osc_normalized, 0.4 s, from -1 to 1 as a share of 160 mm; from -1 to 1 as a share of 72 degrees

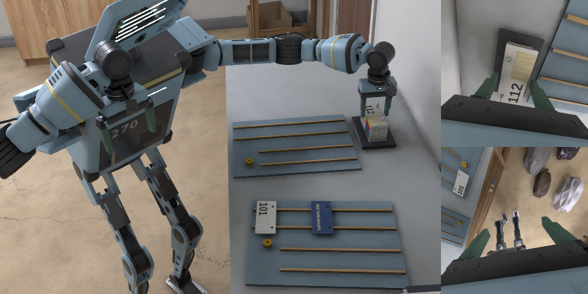R 398 -167 363, 0 0 -100, 0 -100 0, 110. L 506 654 86, -1 0 -100, -63 -78 1, 66. Base. Camera 1382 -614 1088, -65 47 -59, 63 77 -9

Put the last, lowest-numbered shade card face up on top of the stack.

[0.000, 0.000, 0.000, 0.000, 0.000, 0.000, -1.00, 0.033, -0.333, 0.178, 0.001, -0.006, -0.009, -0.20, 0.000, 0.000, 0.000]
